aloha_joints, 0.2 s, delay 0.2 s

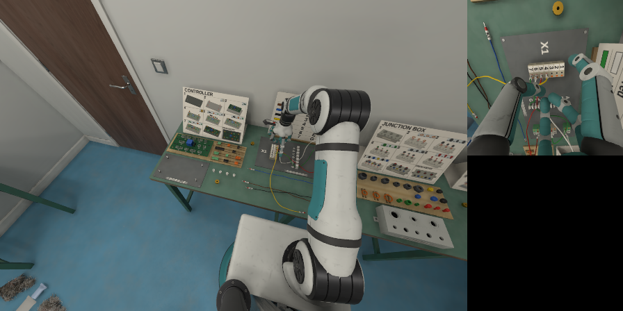R joints -10 49 84 0 46 69, 667 107 990, 0 0 -100, 51 -86 0, 10, tips 0 -12 141, 69 -22 150, 8 11 143, -8 11 142, -92 -30 145. Torso joints 827. Base. Camera 13 206 1760, 53 14 -84, 25 -97 0
[-0.173, 0.862, 1.470, -0.002, 0.805, 1.206, 0.06, 0.000, -0.012, 0.141, 0.069, -0.022, 0.150, 0.008, 0.011, 0.143, -0.008, 0.011, 0.142, -0.092, -0.030, 0.145, 0.827, 0.000, 0.000, 0.000]

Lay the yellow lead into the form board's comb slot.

[-0.161, 0.703, 1.787, -0.005, 0.657, 1.812, 0.11, 0.000, -0.018, 0.147, 0.066, -0.022, 0.150, 0.010, 0.014, 0.146, -0.010, 0.014, 0.146, -0.086, -0.028, 0.148, 0.827, 0.000, 0.000, 0.000]
